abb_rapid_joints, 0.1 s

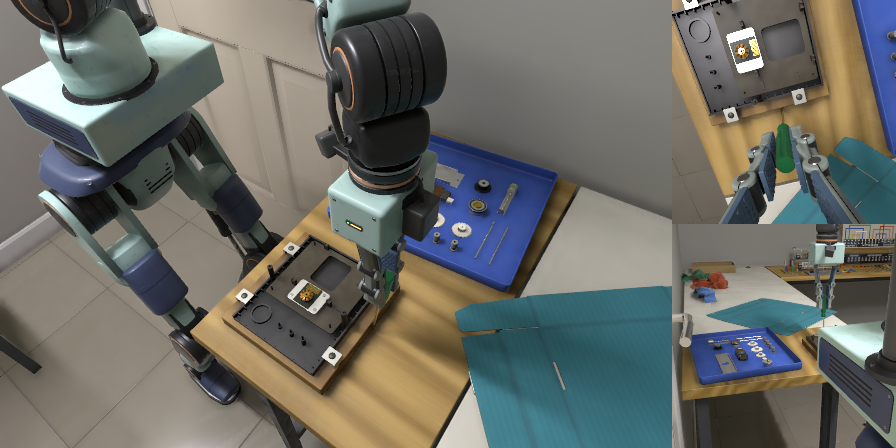R joints -25 50 -48 93 42 57 147, 562 -71 130, 0 0 -100, 7 100 0, 16. Torso joints 388. Base. Camera 701 -335 585, -39 52 -75, 84 54 -6
MoveAbsJ [-24.9,49.5,-48.2,93.3,42.5,56.8,146.5], vmax, fine, tool0;
g_MoveTo 16.2;
Set_torso [388.3];
Set_base [0.0,0.0,0.0];

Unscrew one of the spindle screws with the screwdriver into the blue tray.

MoveAbsJ [-26.1,48.2,-48.9,95.8,42.2,56.4,145.8], vmax, fine, tool0;
g_MoveTo 0.0;
Set_base [0.0,-0.1,0.0];
